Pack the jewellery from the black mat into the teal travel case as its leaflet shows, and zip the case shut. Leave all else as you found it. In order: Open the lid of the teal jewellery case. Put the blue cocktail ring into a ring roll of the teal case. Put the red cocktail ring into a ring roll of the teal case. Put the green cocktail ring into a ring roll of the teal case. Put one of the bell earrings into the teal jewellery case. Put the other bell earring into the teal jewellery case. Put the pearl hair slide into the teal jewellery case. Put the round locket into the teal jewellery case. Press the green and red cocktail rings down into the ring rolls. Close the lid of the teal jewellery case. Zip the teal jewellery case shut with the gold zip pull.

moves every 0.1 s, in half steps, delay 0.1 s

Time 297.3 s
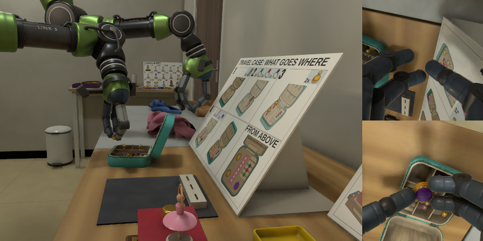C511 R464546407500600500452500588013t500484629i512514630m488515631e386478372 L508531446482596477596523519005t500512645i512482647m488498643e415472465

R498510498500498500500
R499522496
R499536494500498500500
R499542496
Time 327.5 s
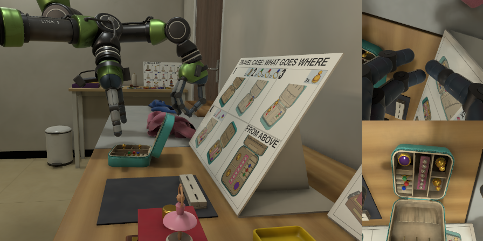C511 R463538414514599501482502598126t500425645i512574647m488573647e387477375 L506535450483596476594523526005t500513645i512483647m488499642e412473467

Lt500506501i500507498m500506497
Lt500506501i500506498m500506497
Lt500506501i500506497m500506496
Lt500506500i500506497m500506496
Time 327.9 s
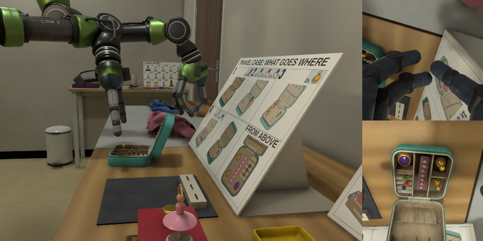C511 R463538414514599501482502598126t500425645i512574647m488574647e387477375 L506535450483596476594523526004t500520645i512491644m488506638e412473467

Lt500505500i500506497m500506496
Li500506497m500505496
Li500506497m500505496
Li500506497m500505496
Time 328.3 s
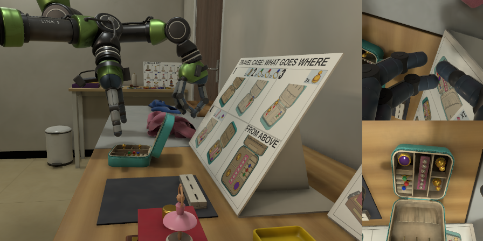C511 R463538414514599501482502598126t500425645i512574647m488574647e387477375 L506535450483596476594523526003t500525645i512498641m488512634e412473466

Li500506497m500505496
Li500506496m500504496
Li500506496
Li500506496m500502497
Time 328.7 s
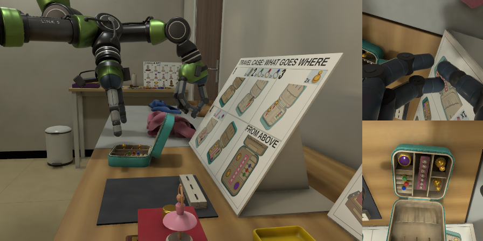C511 R463538414514599501482502598126t500425645i512574647m488574647e387477375 L506535450483596476594523526000t500525645i512505637m488517629e412473466

Li500505496m500499499
Li500505496m500501498
Li500505496m500501498
Li500505496m500502497
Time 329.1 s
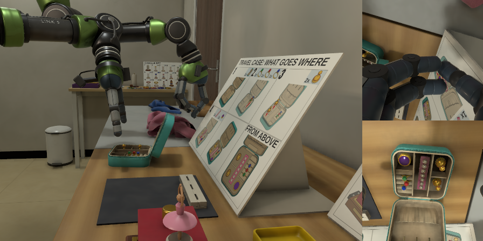C511 R463538414514599501482502598126t500425645i512574647m488574647e387477375 L506535450483596476594523526000t500525645i512511632m488518627e412473467

Li500505495
Li500505495m500501497
Li500505495
Li500505495m500501497
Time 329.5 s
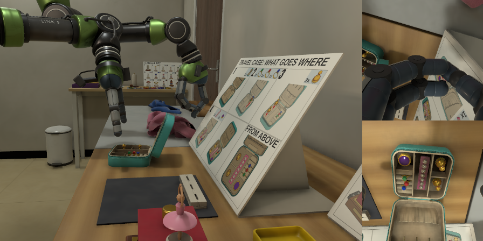C511 R463538414514599501482502598126t500425645i512574647m488574647e387477375 L506535450483596476594523526000t500525645i512516627m488520624e412473467

hold
Li500502497m500501498
Li500501497m500501497
hold
Li500501498
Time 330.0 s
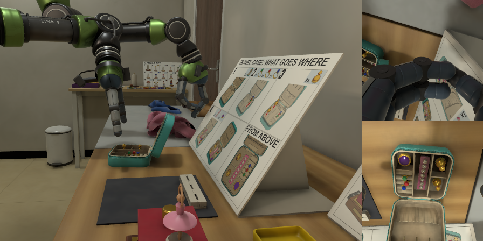C511 R463538414514599501482502598126t500425645i512574647m488574647e387477375 L506535450483596476594523526000t500526645i512521621m488521620e412473467

Li500501498m500501498
R500498500t500505500i500496500m500496500 Lm500501497
R514498500500508498500i500495500m500495500 Li500501498
R534498499502516498500t500505500m500495500 Li500501498
R563498500505528495500t500505500i500496500m500495500 Lm500501498
R587498501507538493500t500504500i500496500m500496500 Li500501498m500501498
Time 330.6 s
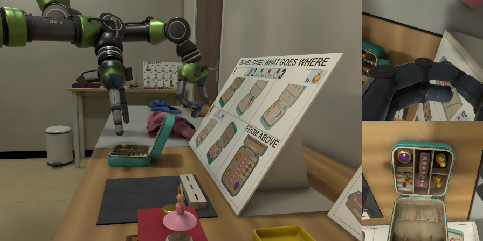C511 R466538414515599500485502599122t500430645i512569647m488569647e389477376 L506535450484596476594523526000t500526645i512521620m488522617e412473467

R601496501507536493500t500503501i500498501m500498501
R603494500505528493500t500506502i500496501m500496501 Li500500498m500500498
R591492502503516496500t500501500i500500499m500499500 Li500500498m500500498
R575490500502508498500t500504500i500497500m500497500 Li500500498m500500498
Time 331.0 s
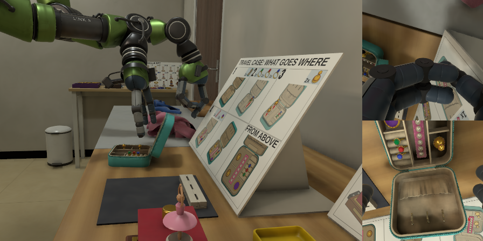C511 R484538414519598501507498600112t500436647i512565648m488564648e406469384 L506535450483596476594523526000t500526645i512522618m488522615e412473467

R555492501t500506501i500496501m500495501 Li500501498m500500498
R536494499t500498499i500500499m500501499 Li500501498m500500498
R518496500i500501499 Li500501498m500500498
Li500500498m500500498
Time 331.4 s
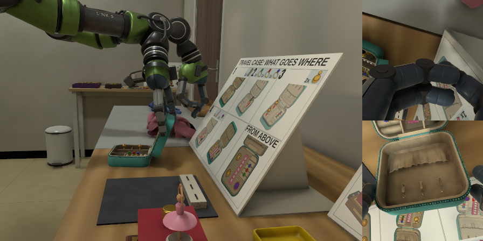C511 R494537415519598501509498600107t500438647i512562647m488562647e413465387 L506535450483596476594523526000t500526645i512522615m488523612e412473467

R500498498 Li500500498m500500498
Rm500501500 Li500500498m500500498
Li500500498m500500498
Li500500498m500500498
Rt500509502i500493502 Li500500498m500500498
Li500500498m500500498
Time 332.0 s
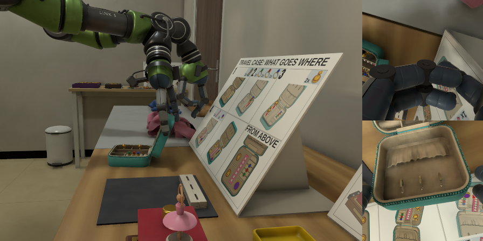C511 R494537415519598501509498600113t500435645i512564646m488565647e413465387 L506535450483596476594523526000t500526645i512523612m488523609e412473467

Ri500493501 Li500500498m500500498
Rt500505500i500494501 Li500500498m500500498
Rt500505500i500495501 Li500500498m500500498
Ri500495501 Li500500498m500500498
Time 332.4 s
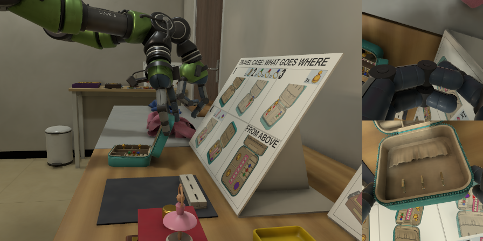C511 R494537415519598501509498600100t500444647i512557648m488565647e413465387 L506535450483596476594523526000t500526645i512523609m488523606e412473467

Rt500506500i500493501 Li500500498m500500498
Rt500506500 Li500500498m500500498
Rt500506500 Li500500498m500500498
Li500500498m500500498
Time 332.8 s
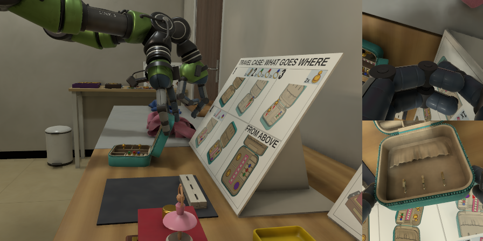C511 R494537415519598501509498600098t500445647i512557648m488565647e413465387 L506535450483596476594523526000t500526645i512523607m488523604e412473467

Li500500498m500500498
Li500500498m500500498
Li500500498m500500498
Li500500498m500500498
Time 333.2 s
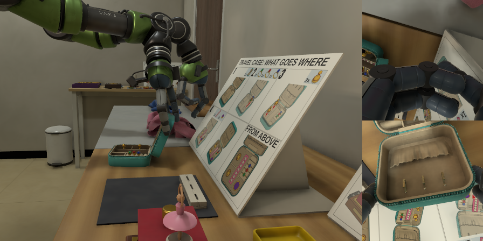C511 R494537415519598501509498600098t500446647i512557648m488565647e413465387 L506535450483596476594523526000t500526645i512523604m488523602e412473467

Li500500498m500500498
Li500500498
Li500500498m500499498
R496496499t500503500i500496500 Li500500498
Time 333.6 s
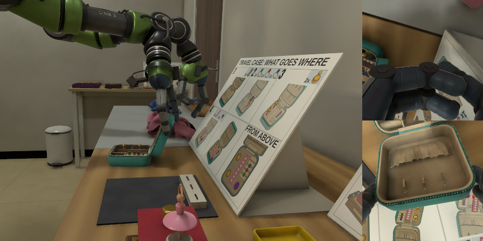C511 R494537415519598501509498600098t500446647i512557648m488565647e413465387 L506535450483596476594523526000t500526645i512523602m488522600e412473467

R492494499 Lm500499498
R484492498 Li500500498
R473488497i500495501 Lm500500499
R464486499499500496500 Li500499498
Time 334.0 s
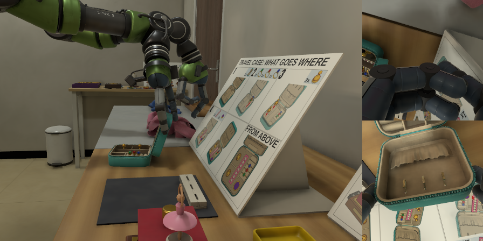C511 R493536415519598501509498600098t500445646i512558648m488565647e412466386 L506535450483596476594523526000t500526645i512523601m488522598e412473467

R457486498500500486500t500502500i500497501
R455490498501500474500 Li500499498
R455494498501500464500
R457496498500500458500
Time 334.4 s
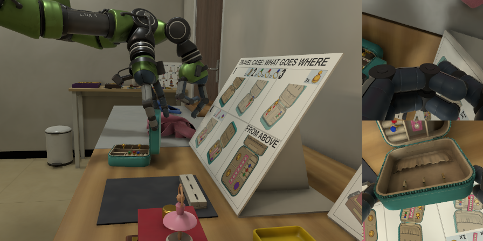C511 R487534415529596501508497600099t500445646i512558648m488565647e403471383 L506535450483596475594523526000t500526645i512522598m488522598e412473467

R457500498500500454500
R459504497502500451500
R459506497502500451500
R459508497502500453500
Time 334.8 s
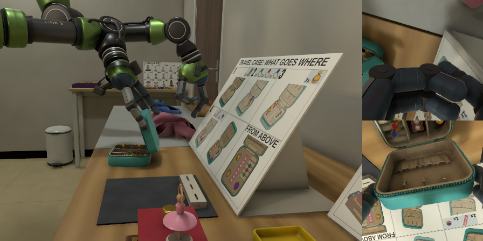C511 R480534414557582501507494600099t500445646i512558648m488565647e385478374 L506535450483596476594523526000t500526645i512522598m488522598e412473467

R460512499502500455500
R459516497501500464500
R457522498500500472500
R457528498500500482500
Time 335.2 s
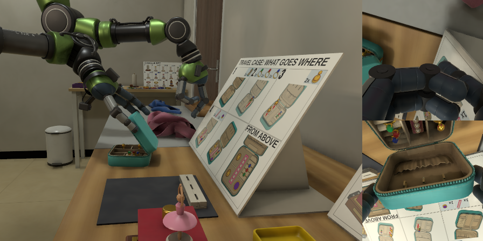C511 R474536414573569501506492600099t500445646i512558648m488565647e378479369 L506535450483596476594523526000t500526645i512522598m488522598e412473466

R460534499
R464538499
R469540498
R476534499
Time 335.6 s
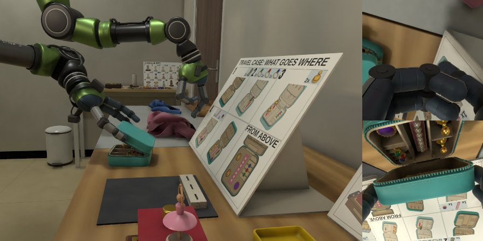C511 R467542414577564501505492600099t500445646i512558648m488565647e375480366 L506535450483596476594523526000t500526645i512522598m488522598e412473466

R482528498
R488522500
R492516499
R494512501
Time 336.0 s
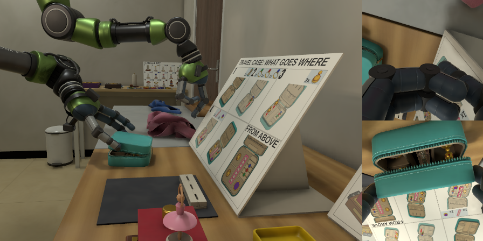C511 R465547414577564501505492600099t500445646i512558648m488565647e375480366 L506535450483596476594523526000t500526645i512522598m488522598e412473466

R496510501
R496508501
hold
R498502498
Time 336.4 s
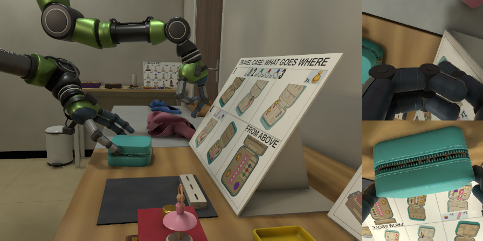C511 R464549414577564501505492600099t500445646i512558648m488565647e375480367 L506535450483596476594523526000t500526645i512522598m488522598e412473467

hold
R498500498
hold
hold
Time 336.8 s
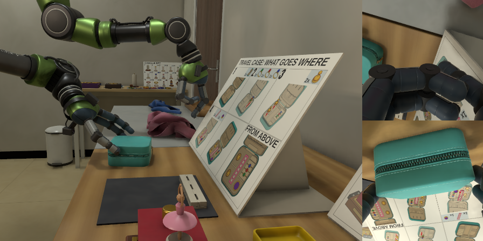C511 R464549414577564501505492600099t500445646i512558648m488565647e375480366 L506535450483596476594523526000t500526645i512522598m488522598e412473467

hold
hold
hold
hold
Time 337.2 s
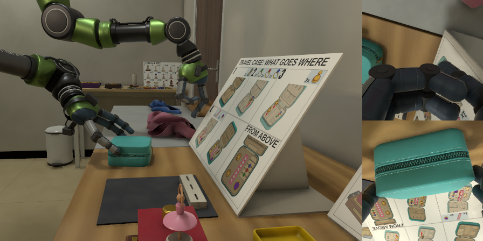C511 R464549414577564501505492600099t500445646i512558648m488565647e375480366 L506535450483596476594523526000t500526645i512522598m488522598e412473467

hold
hold
Rt500501500i500499500
Rt500499500i500501500
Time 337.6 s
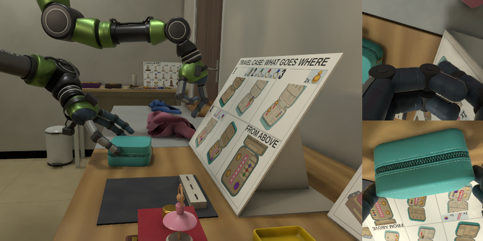C511 R464549414577564501505492600099t500445646i512558648m488565647e375480366 L506535450483596476594523526000t500526645i512522598m488522598e412473467

Rt500498500i500502500m500502500
R492494499t500497500i500503500m500504500
R486488500t500496500i500504500m500504500
R476470499t500492500m500501500
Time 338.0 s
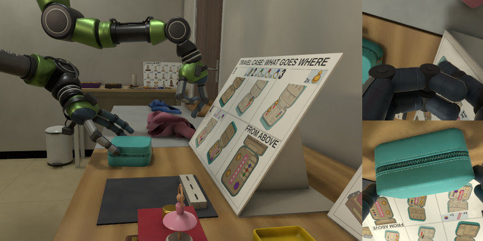C511 R463549414577564501505492600105t500443646i512561648m488568646e374480366 L506535450483596476594523526000t500526645i512522598m488522598e412473467

R467454498t500492500i500502499m500497500
R465440495498492500500i500501499m500496500
R469436492498484502500i500501499
R482446488495470505500
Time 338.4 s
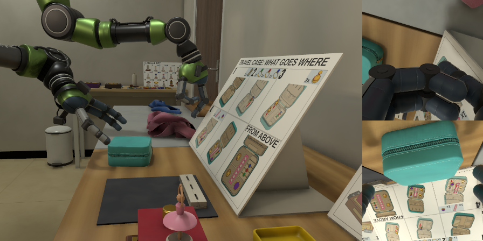C511 R458540414576565504501493600112t500435646i512563647m488565647e370480360 L506535450483596476594523526000t500526645i512522598m488522598e412473467

R496462486493456507500t500499499i500501499
R512480482491444507500
R520490481491438507500
R522496481491434509500i500501500
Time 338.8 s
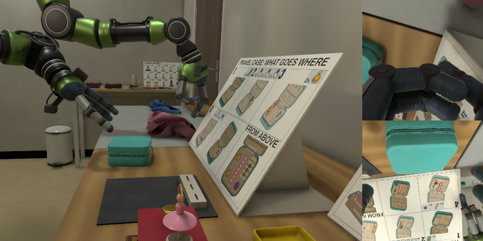C511 R459535412570569520477496597113t500434645i512564647m488565647e365480352 L506535450483596476594523526000t500526645i512522598m488522598e412473466

R522498481491434509500
R522498481489434510500
R524498481489434508500
R524498481491432507500
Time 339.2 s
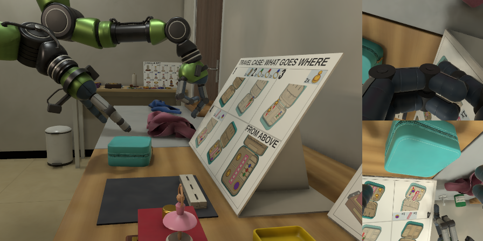C511 R463535409550576542437498578114t500434645i512565647m488565647e355478349 L506535450483596476594523526000t500526645i512522598m488522598e412473467

R526496480491432509500
R526496482491434507500
R528496482489434508500
R526498482489434508500
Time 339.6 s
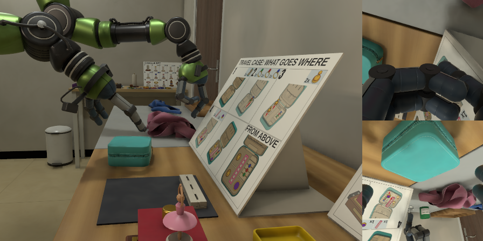C511 R467536406526581553412497547114t500434645i512565647m488565647e356479354 L506535450483596476594523526000t500526645i512522598m488522598e412473466

R526498484489436508500
R522504487491442507500
R517512490493454505500
R509516493496468503500
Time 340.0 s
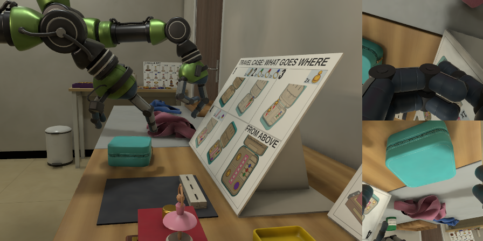C511 R470537404503584554401494515114t500434645i512565647m488565647e367480359 L506535450483596476594523526000t500526645i512522598m488522598e412473467

R503516496498482500500
R500510498
hold
hold
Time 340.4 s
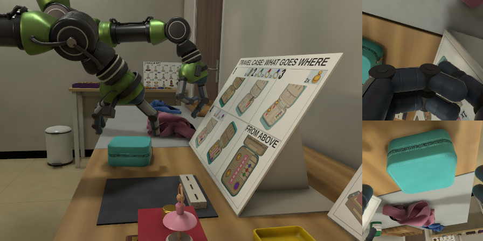C511 R471539403499585553400494507114t500434645i512565647m488565647e370480359 L506535450484596476594523526000t500526645i512522598m488522598e412473467

R498500500
hold
L498498500
hold
hold
L496498503
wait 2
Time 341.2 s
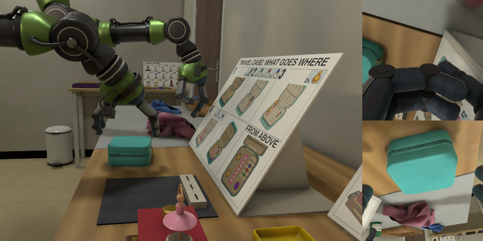C511 R471539403499585553400494507114t500434645i512565647m488565647e370480359 L506535450483596476594523526000t500526645i512522598m488522598e412473467

hold
R499512506
R498526512500498500500
R496542519
R495550521500498500500
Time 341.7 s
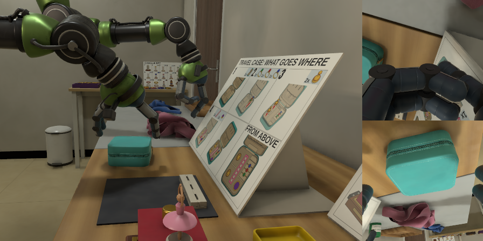C511 R471542405499585553400494507114t500434645i512565647m488565647e371480360 L506535450483596476594523526000t500526645i512522598m488522598e412474467

R494544517
R498532512
R499516506
hold
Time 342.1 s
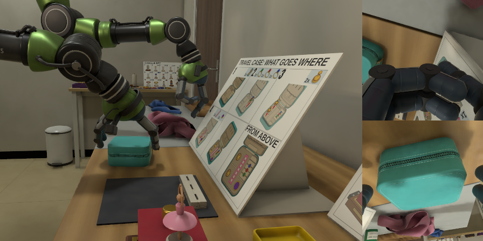C511 R471549407498585553400494506114t500434645i512565647m488565647e372480360 L506535450483596476594523526000t500526645i512522598m488522598e412474467

hold
hold
Rt500505500i500496500m500496500 L490500489500498500500
Rt500513500i500488500m500488500 L483502478
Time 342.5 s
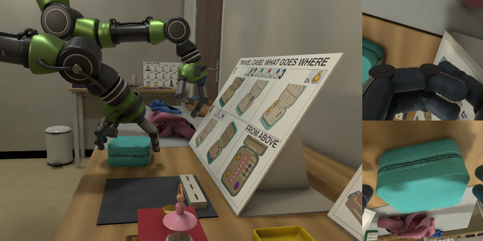C511 R471549408498585553400494506112t500435645i512564647m488564647e372480360 L505535450484596476594523526000t500526645i512522598m488522598e412474467

Rt500513500i500488500m500488500 L468506458498496502500
Rt500511500i500489500m500489500 L456510439497494504500
Rt500507501i500496501m500495501 L444514425497492504500
Rt500518501i500488501m500487501 L438516415497492504500
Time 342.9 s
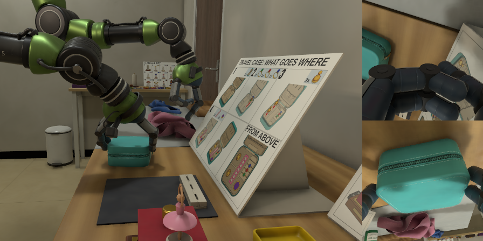C511 R471549408498585553400494506094t500444645i512555646m488555646e372480360 L499537441483595474593525529000t500526645i512522598m488522598e407475465

Rt500530499i500479501m500479501 L436518410497492504500
Ri500478500m500477500 L436518410495492505500
Rt500531497i500474499m500474499 L438518413495492505500
L443514423494492503500
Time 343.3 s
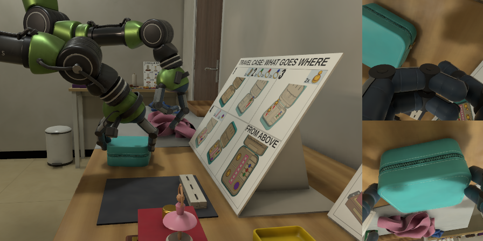C511 R471549408498585553400494506091t500447645i512556647m488555647e373480360 L488540425482594471590528532000t500526645i512522598m488522598e400477462

L454512440496494503500
L468508458
L481504476498498502500
hold
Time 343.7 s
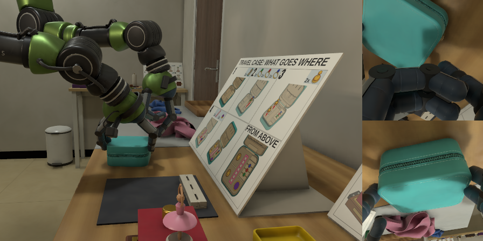C511 R471549408498585553400494506091t500447645i512556647m488555646e373480360 L482542416481593469589529534000t500526645i512522598m488522598e397478461

hold
hold
hold
L496508501
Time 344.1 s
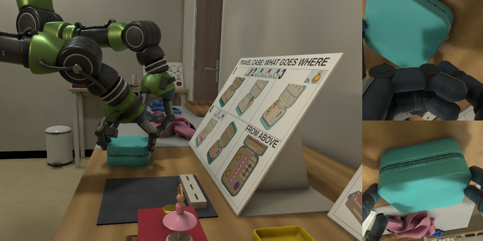C511 R471549408498585553400493506091t500447645i512556647m488555646e373480360 L481542416481593469589530535000t500526645i512522598m488522598e397478461

L494520499
L488534500
L486544500
L484540502502498500500
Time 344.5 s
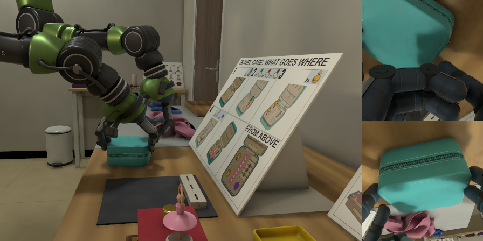C511 R471549408498585553400494506091t500447645i512556647m488555646e373480360 L480547416481593469589530535000t500526645i512522598m488522598e397478462

L483530508504492499500
L486516516508482501500
L489508524510470503500
L491504525513462504500
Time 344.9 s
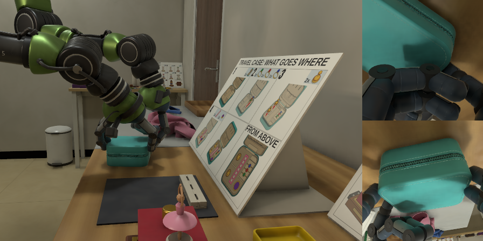C511 R470549408497585553400493506091t500447645i512556647m488555646e373480360 L478551418483594470585529543000t500527645i512522598m488522598e395478462

L493504525515454504500t500499500
L493502521515450504500
L490502517515446504500
L485500512510444503500
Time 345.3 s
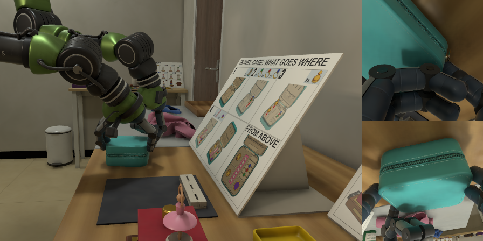C511 R470549408497585553400493505091t500448645i512556647m488555646e373480360 L478551422489596474569526567000t500527646i512522598m488522598e395478461

L483500508508444503500
Rt500528498 L478500505506444501500t500499500
L476502501504444501500
Rt500526498m500474500 L473500497502444500500
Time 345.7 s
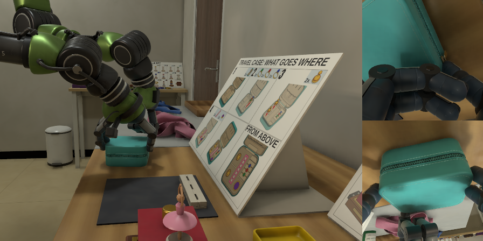C511 R470549408497585553400493505091t500448645i512557646m488556646e373480360 L476551423496597475547524585000t500529646i512522598m488522598e395478461

L471500496500444498500
L469500496498444498500
L469498496496444497500
L469498498494444499500
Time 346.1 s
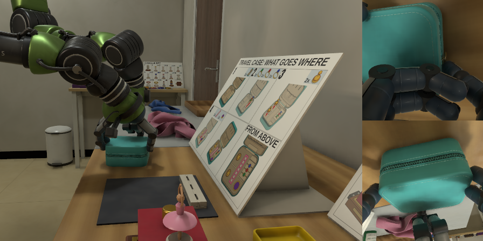C511 R470549407497585553400493505091t500448645i512557646m488556646e373480360 L471552422507597475512524596000t500530646i512522598m488522598e391479462

L468498500490446499500
L470496500486446502500
L468496502482448504500
L470496504480448505500
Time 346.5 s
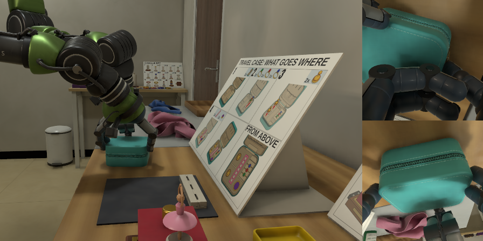C511 R470549407497585553400493505091t500448645i512557646m488556646e373480360 L467551422515595473485529594000t500530646i512522598m488522598e388479464

L472496504478448505500
L474496499474450505500
L477496495473452506500
L480496488469456506500
